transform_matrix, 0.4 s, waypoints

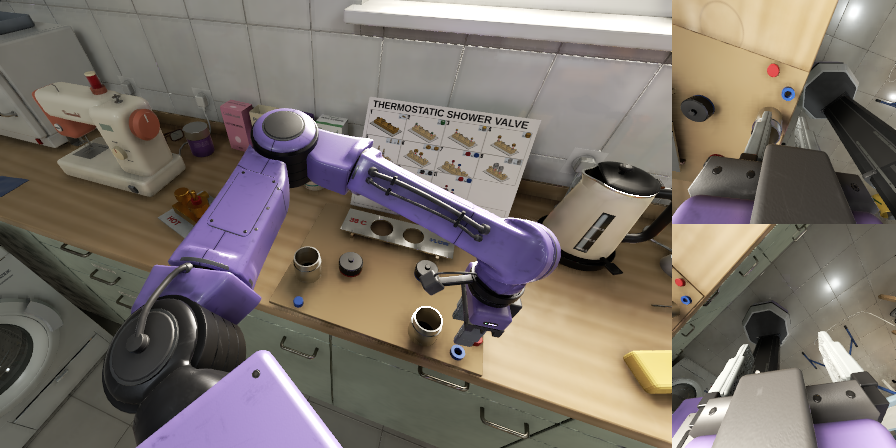R 354 -236 268, 0 0 -100, 0 -100 0, 94. L 427 82 106, -1 1 -100, -82 -57 0, 35. Base. Head 47 46. Camera 105 58 604, 47 51 -72, 74 -68 0
right matrix: 1.000 0.001 0.002 0.354 0.001 -1.000 0.001 -0.236 0.002 -0.001 -1.000 0.268; gripper: 0.094
left matrix: 0.567 -0.824 -0.011 0.427 -0.824 -0.567 0.009 0.082 -0.014 0.004 -1.000 0.106; gripper: 0.035
base: 0.000 0.000 0.000
head: 0.826 0.798

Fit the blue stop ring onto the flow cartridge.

right matrix: 1.000 0.001 0.002 0.354 0.001 -1.000 0.001 -0.235 0.002 -0.001 -1.000 0.268
left matrix: 0.573 -0.820 -0.001 0.431 -0.820 -0.573 0.001 0.067 -0.001 0.001 -1.000 0.025
